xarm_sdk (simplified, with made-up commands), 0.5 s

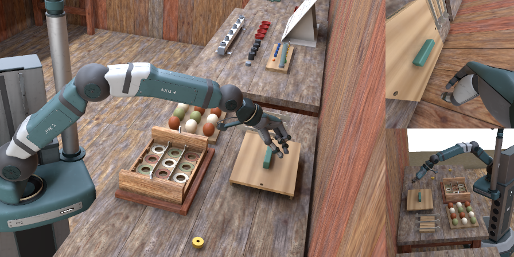R 360 697 148, 64 24 -73, -35 94 0, 4, tips 15 33 124, 15 61 125, 6 44 74. Base. Camera 1133 -22 858, -74 40 -54, 44 90 6
arm.set_servo_cartesian([360.0, 696.8, 148.3, -179.8, 43.2, -159.3])
arm.set_gripper_position(37)
arm.move_thumb(15.1, 32.9, 124.0)
arm.move_index(15.5, 60.6, 125.5)
arm.move_middle(6.5, 43.5, 73.9)
base.move(0.0, 0.0, 0.0)

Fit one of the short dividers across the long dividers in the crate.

arm.set_servo_cartesian([359.1, 696.8, 149.1, -179.8, 43.2, -159.3])
arm.set_gripper_position(38)
arm.move_thumb(15.3, 33.2, 124.1)
arm.move_index(15.3, 60.4, 125.4)
arm.move_middle(6.4, 43.7, 73.8)
base.move(0.0, -0.1, 15.3)
